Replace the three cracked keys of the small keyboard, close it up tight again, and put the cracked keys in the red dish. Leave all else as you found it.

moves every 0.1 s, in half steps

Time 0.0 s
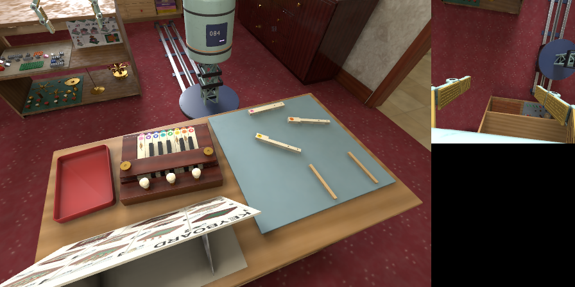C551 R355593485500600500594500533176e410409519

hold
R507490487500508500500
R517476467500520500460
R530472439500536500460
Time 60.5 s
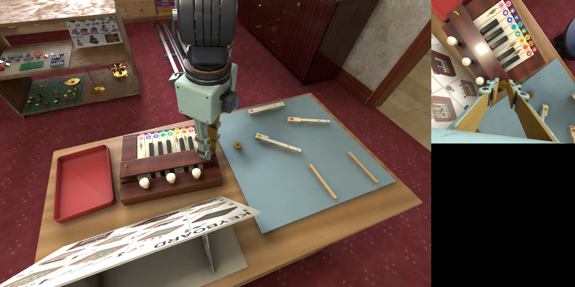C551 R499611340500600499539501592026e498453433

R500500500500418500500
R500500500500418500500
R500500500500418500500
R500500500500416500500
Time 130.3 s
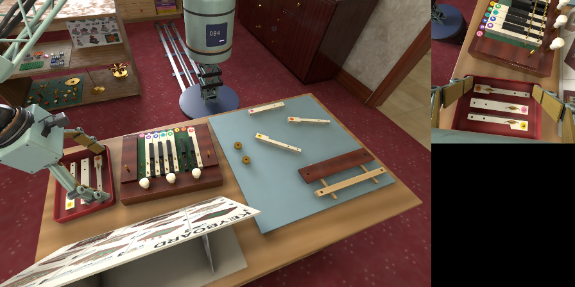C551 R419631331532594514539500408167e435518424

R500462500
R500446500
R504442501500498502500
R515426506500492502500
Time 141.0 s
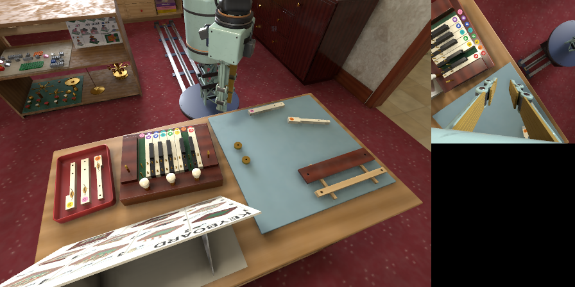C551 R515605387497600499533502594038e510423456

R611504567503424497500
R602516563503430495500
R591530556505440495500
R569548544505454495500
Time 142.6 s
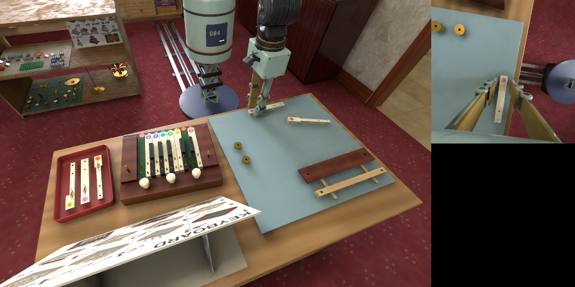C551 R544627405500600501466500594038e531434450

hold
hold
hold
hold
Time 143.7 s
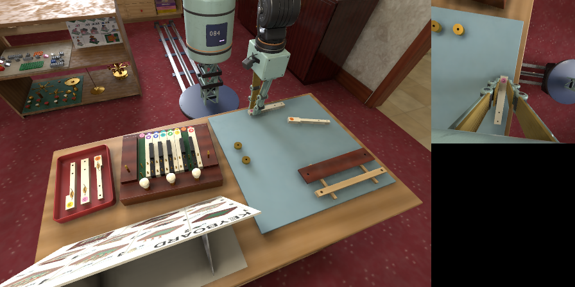C551 R544628405500600500466500594021e531435450

R500476500
R498450500
R494422499500502500500
R484410490500508500500
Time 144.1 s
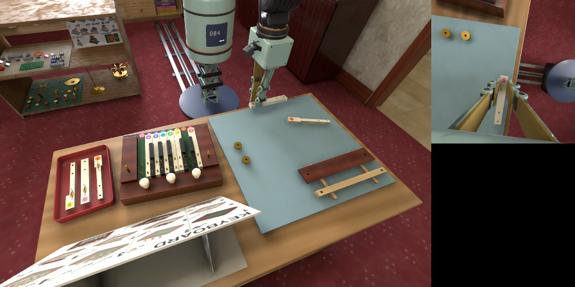C551 R543616405500600499467501594021e529428455

R456406479502520500500
R425416463502536500500
R400448448504548501500
R385476442503556503500
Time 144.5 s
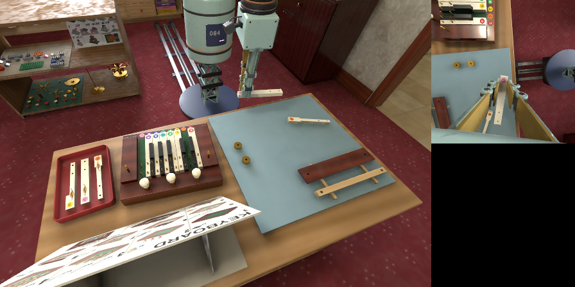C551 R527601396501600500494500600021e517418462

R378498436501560504500
R373500437499560506500
R374502435499560506500
R375502438499560506500
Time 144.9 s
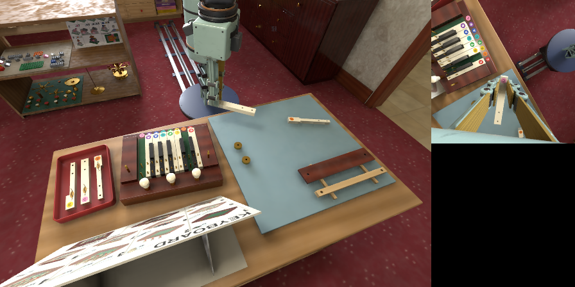C551 R501601383500600502538498593021e501423456

R375504438499560506500
R375502438499560506500
R374502435499560506500
R375504438499560506500
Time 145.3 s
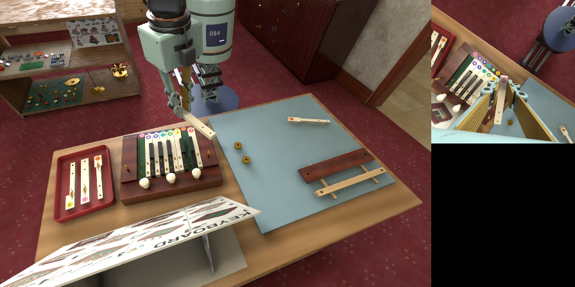C551 R475601370499600504574498568021e486430450

R377506438499558506500
R383508442499556506500
R393514449499550504500
R410522455499542504500
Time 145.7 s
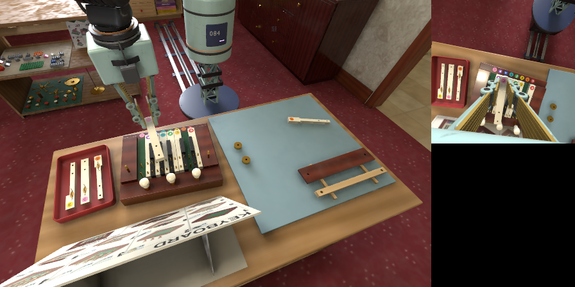C551 R451602358500600506594498535021e472441443

R436530467497530503500
R463534483497518503500
R484526492
R495518497497504503500
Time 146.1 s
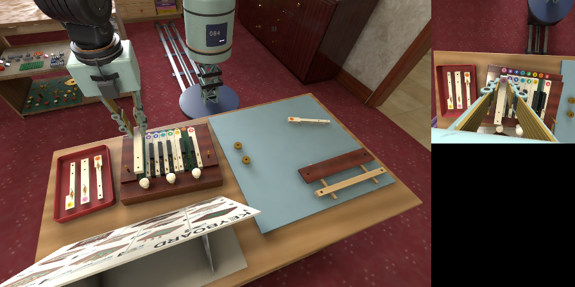C551 R444608355500600505597499524021e466448440

R500508500
R500506500
hold
hold
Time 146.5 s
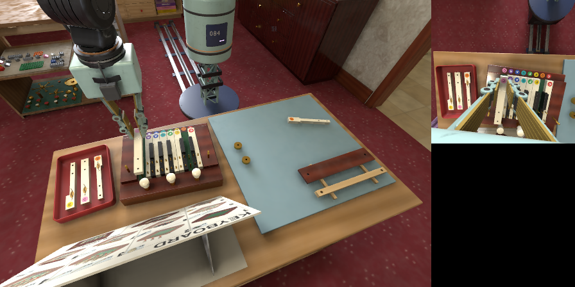C551 R444609355499600504597500523021e466449439

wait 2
R500502500500498500500
R500506500
R500508500
R500510500
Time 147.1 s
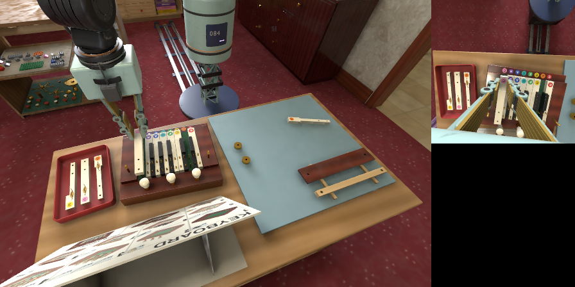C551 R444610355499600504597500524021e466449439

R500512500
R500512500
R502512500
R502512500
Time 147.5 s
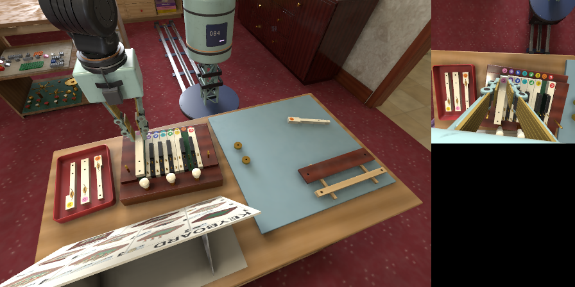C551 R444612355499600504597500524021e466451438

R500512500
R500512500
R500510500
R500512500
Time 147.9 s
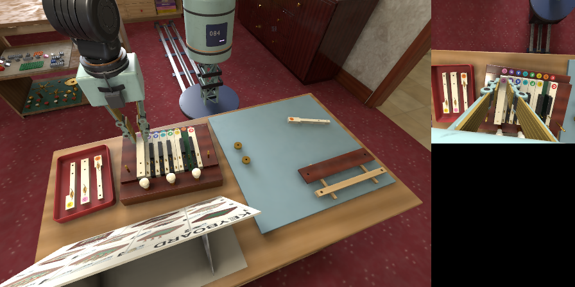C551 R445615355499600505597500524021e466452437

R500510500
hold
R500502500
hold
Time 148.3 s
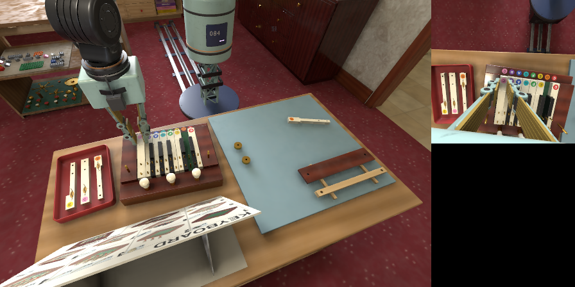C551 R445617355499600504597500524021e465453437

hold
R500500500500500500510
R500500500500500500508
hold
hold
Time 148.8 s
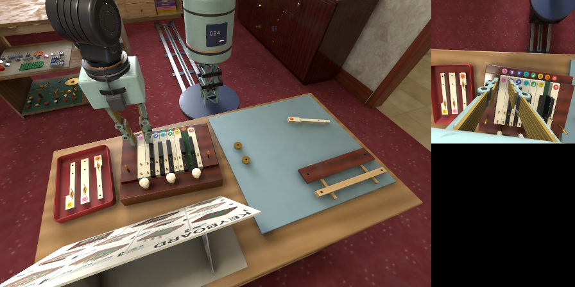C551 R445617355499600504597500524029e465453437

hold
hold
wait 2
R500474500
R506452501500498500500
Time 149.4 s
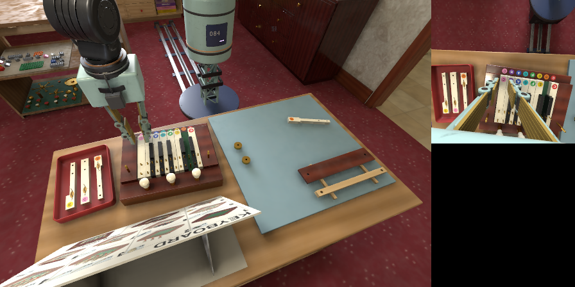C551 R445613355499600504597500524029e466452437

R536442511500490500500
R573456520500480500509
R606470529500472500500
R623486535500468500500
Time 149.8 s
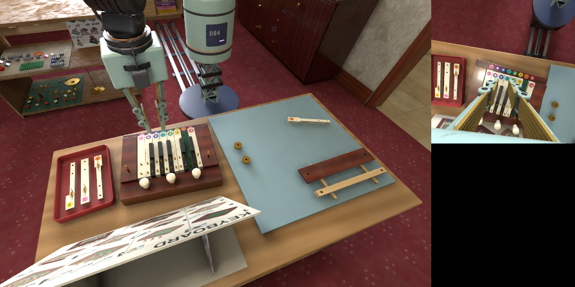C551 R461605360498600503592501539033e475441442

R629498536502466500500
R631500537502464499500
R631500537501464496500
R629500536501466496500
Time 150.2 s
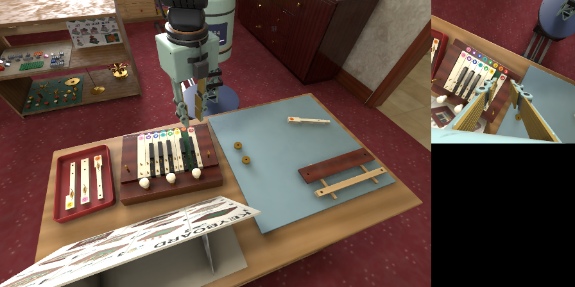C551 R486605366497600502581501559038e492434446

R629500538501466496500
R629502536503466497500
R631500537501466496500
R631500537501464496500
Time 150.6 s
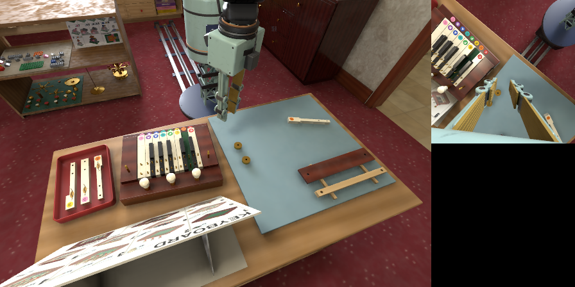C551 R517605375497600500561502579038e509430450

R631500537501464496500
R631500535503466497500
R631500537503466495500
R629500536501466494500
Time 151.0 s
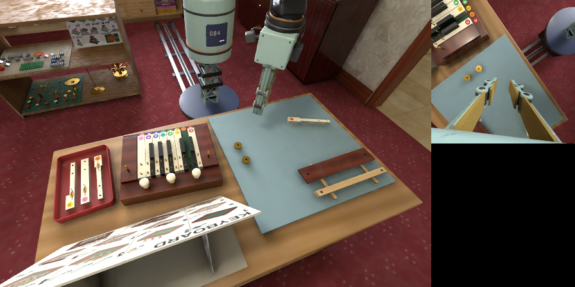C551 R544605383497600500539501592038e526428454

R627502536501466496500
R627504536501466496500
R620514532501468494500
R604528528501472494500
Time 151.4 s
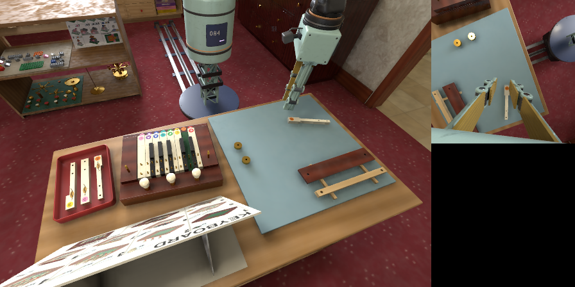C551 R570606391498600500515501599038e542429459

R583548521501478494500
R560562515501484496500
R533564508501492496500
R515556506
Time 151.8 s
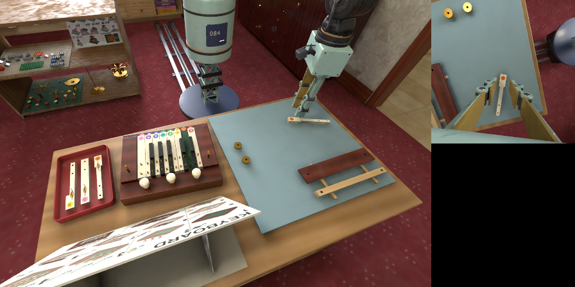C551 R582619394499600500505500600038e553437456

R502532500499500496500
R498512500
hold
R500500500
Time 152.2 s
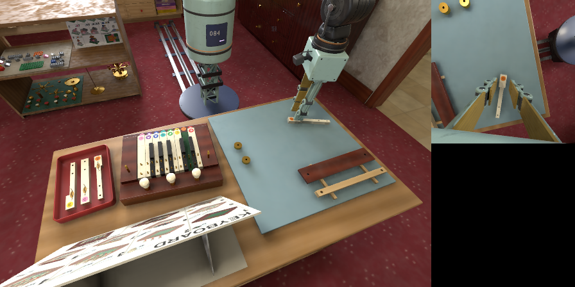C551 R582621394500600500505500600038e553439454

R500502500
R500514498
R499528498
R499534498
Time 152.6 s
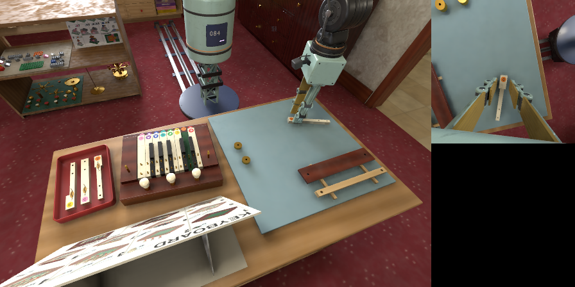C551 R581625393500600500505500600038e554441453

R500526500500502500476
R500514500
hold
hold
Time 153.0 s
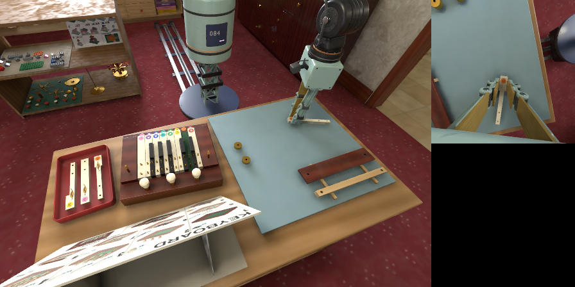C551 R581628393500600500506500600022e554444451

hold
hold
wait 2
R502478500500500500490
R500452500
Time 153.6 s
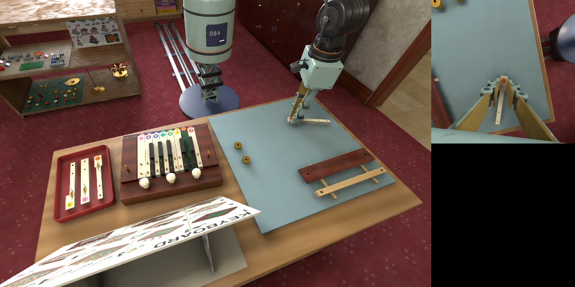C551 R582627393500600500506500600021e554443452

R494424499
R484412496502504500500
R456406487502516500500
R425414477502528500500
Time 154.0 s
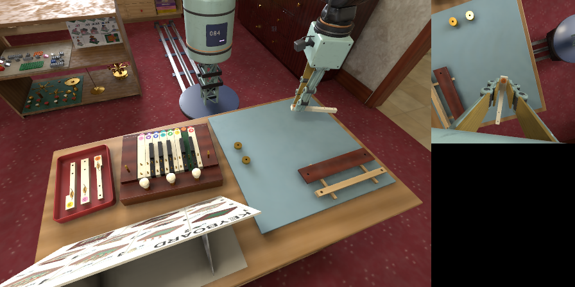C551 R577609392500600499511501599021e548431459

R397446468504536501500
R381476464503542503500
R373496462503544505500
R371500464501546504500
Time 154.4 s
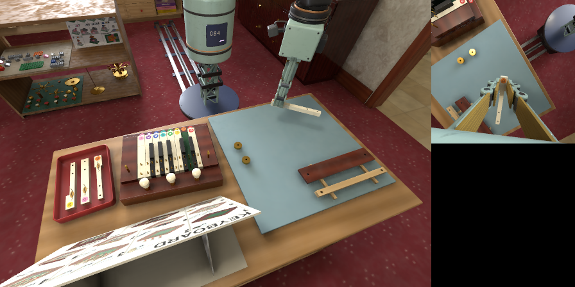C551 R554601385500600501539499592021e532426457

R370500461501546504500
R370502461501546504500
R371502462500546506500
R371502462499546506500
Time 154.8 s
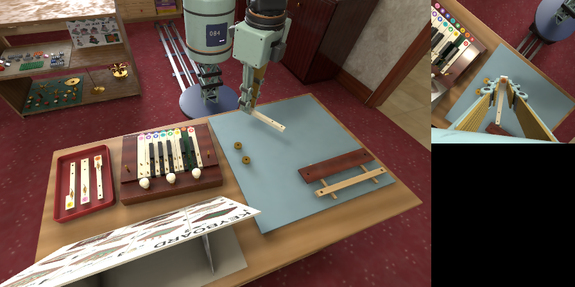C551 R527601377500600503568498573021e515428452

R371500464499544506500
R371500464501544504500
R375502463501544504500
R381508464501542504500
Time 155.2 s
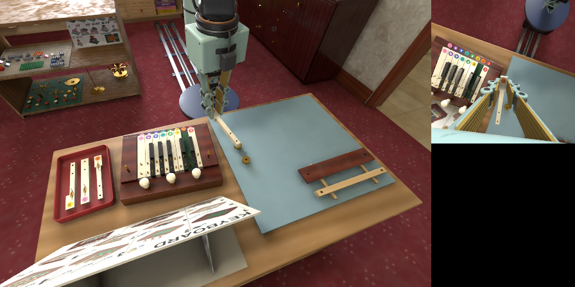C551 R500601369500600504588498547021e499431448

R394514469499538504500
R410520473499532504500
R437528480499522504500
R464532489499512504500
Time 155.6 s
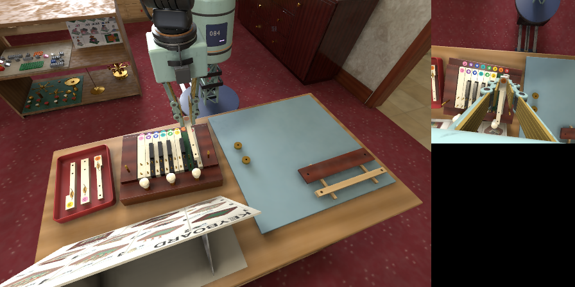C551 R481605364500600505597498525021e487438443

R485524494
R496514499
R500506500498500501500
R502506500
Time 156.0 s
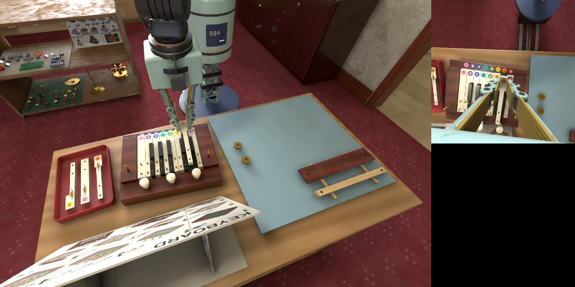C551 R479608363499600505597500523021e486440442

hold
hold
hold
hold
R500502500
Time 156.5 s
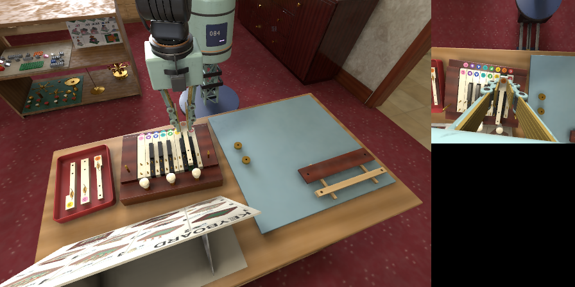C551 R479609363499600504597500523021e487440442

R500506502500502500500
R500510502
R498510500
R498510500
